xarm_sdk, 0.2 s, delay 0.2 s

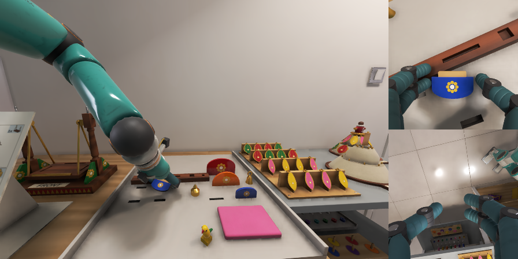R 363 -407 327, 1 1 -100, -65 76 0, 29, tips 0 -24 145, 12 23 146, -12 23 147. L 361 404 42, 46 43 -78, 44 -87 -22, 61, tips 0 40 145, 12 -38 147, -12 -39 147. Base. Head 46 11. Camera 173 66 283, 68 70 -20, 72 -70 0
right.set_servo_cartesian([362.6, -407.5, 327.4, 179.9, 1.0, -139.6])
right.set_gripper_position(198)
right.move_thumb(0.0, -23.7, 145.3)
right.move_index(11.5, 22.7, 146.3)
right.move_middle(-11.5, 22.9, 146.7)
left.set_servo_cartesian([360.7, 404.3, 42.3, -164.2, -36.1, 17.0])
left.set_gripper_position(412)
left.move_thumb(0.0, 39.7, 145.5)
left.move_index(11.5, -38.2, 146.7)
left.move_middle(-11.5, -38.9, 147.0)
base.move(0.0, 0.0, 0.0)
head.move(45.7, 11.5)

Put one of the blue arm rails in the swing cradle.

right.set_servo_cartesian([362.5, -406.9, 327.4, 179.9, 1.0, -139.6])
right.set_gripper_position(201)
right.move_thumb(0.0, -23.9, 145.6)
right.move_index(11.5, 23.0, 146.4)
right.move_middle(-11.5, 23.3, 146.8)
left.set_servo_cartesian([360.5, 406.4, 40.9, -163.4, -36.0, 16.8])
left.set_gripper_position(237)
left.move_thumb(0.0, 24.8, 144.0)
left.move_index(11.5, -27.3, 146.1)
left.move_middle(-11.5, -27.6, 145.4)
head.move(45.6, 11.5)
